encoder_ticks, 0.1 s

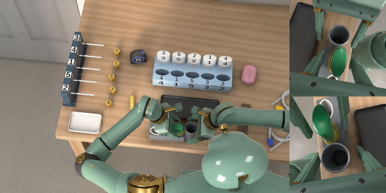R joints 72 20 -90 101 81 -61 -168, 419 73 54, 4 55 -83, 100 -8 0, 85. L joints 43 44 -45 115 -132 96 -72, 415 131 87, -4 -52 -85, -100 8 0, 60. Torso joints 286. Camera -230 206 1711, 43 3 -90, 1 -100 -3
2862,2277,1019,3202,2967,1356,142,85,2532,2552,1532,3357,541,3137,1231,60,286

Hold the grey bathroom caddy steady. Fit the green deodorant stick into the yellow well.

2864,2278,1020,3206,2969,1354,145,86,2539,2565,1541,3364,555,3146,1227,60,287
